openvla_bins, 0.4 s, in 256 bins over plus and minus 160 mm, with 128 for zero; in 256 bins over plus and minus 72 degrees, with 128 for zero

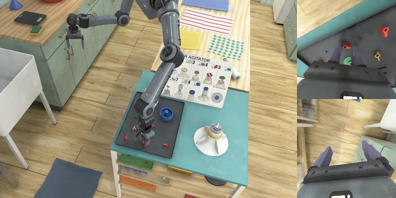R -544 -393 1861, -7 76 65, -99 5 -16, 94. L -22 238 1403, -4 66 75, -64 -60 48, 33. Base. Camera 1238, 4 -66 -75

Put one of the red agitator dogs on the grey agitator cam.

128 128 128 128 128 128 255 128 126 126 128 128 128 43 128 128 128
